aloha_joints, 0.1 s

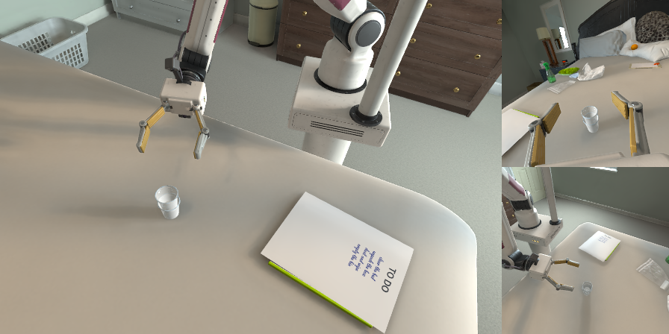R joints -30 46 115 -73 -71 -162, 374 498 155, -14 97 -21, 99 15 0, 110. Camera 113 935 647, 12 -66 -74, -97 -24 6
[-0.530, 0.811, 2.005, -1.272, -1.246, -2.827, 0.76]

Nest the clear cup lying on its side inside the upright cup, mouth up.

done
